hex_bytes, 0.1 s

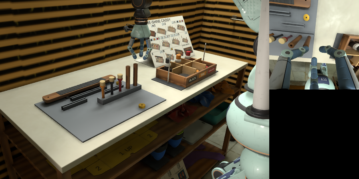R 34 350 1129, 0 100 -1, 93 0 36, 34, tips 0 -26 147, 22 12 146, -22 13 147. Base. Camera 527, 1 43 91, 100 -2 0

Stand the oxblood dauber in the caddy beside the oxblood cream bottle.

7876FC8077FA803828C1B800800800800800800800800800800800800
